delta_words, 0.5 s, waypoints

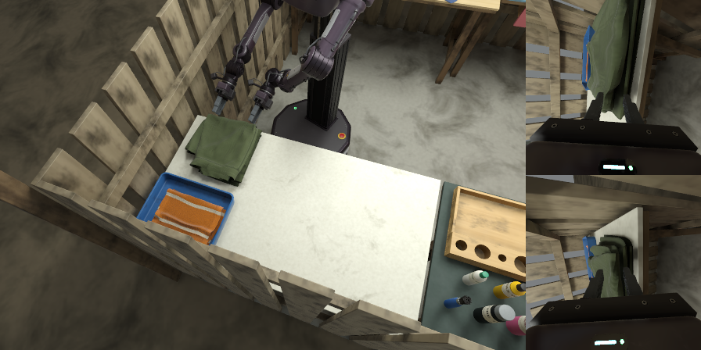R -318 1151 922, -44 41 -80, 14 91 38, 36. L -155 1151 861, -51 40 -76, 14 91 38, 36. Base. Camera 1211, -8 89 45, 100 9 0

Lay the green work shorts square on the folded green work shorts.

R right 8 up 6 away 21 tipaway 0 open 7 L right 8 up 6 away 21 open 5
